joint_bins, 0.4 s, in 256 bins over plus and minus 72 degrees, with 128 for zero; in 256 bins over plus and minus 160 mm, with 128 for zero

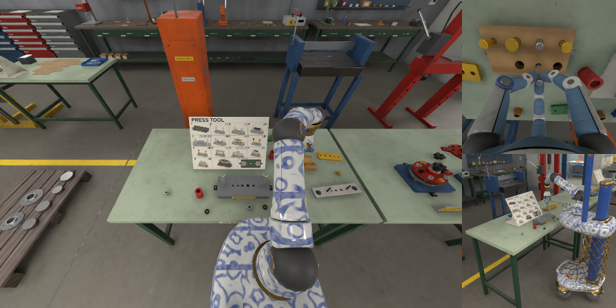R joints -1 60 -47 69 43 67 -109, 597 -230 937, 0 0 -100, 47 88 0, 6, tips 0 -11 146, 9 5 146, -10 6 147. Torso joints 583. Base. Head 0 50. Camera 17 151 1604, 65 0 -76, 0 -100 0

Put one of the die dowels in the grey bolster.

111 111 124 151 122 124 130 12 128 130 127 126 127 126 129 127 126 128 128 128 128 128 128
